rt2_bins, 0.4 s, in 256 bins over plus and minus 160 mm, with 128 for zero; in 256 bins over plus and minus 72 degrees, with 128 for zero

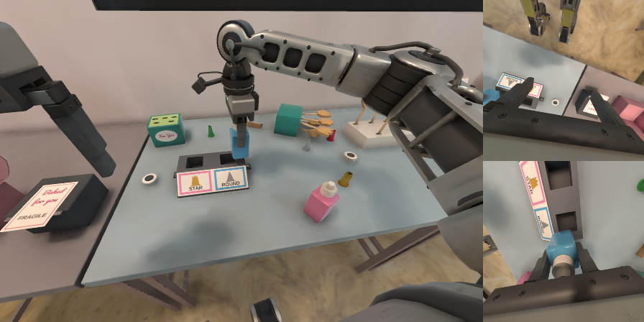R 476 -118 134, 0 -1 -100, 100 -6 0, 45. L 290 150 255, 0 0 -100, 0 100 0, 110. Base. Head -16 42. Camera 121 -23 379, 71 -20 -67, -27 -96 0

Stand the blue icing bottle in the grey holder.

0 140 149 117 128 128 123 161 128 128 128 128 128 128 0 128 128 128 128 128
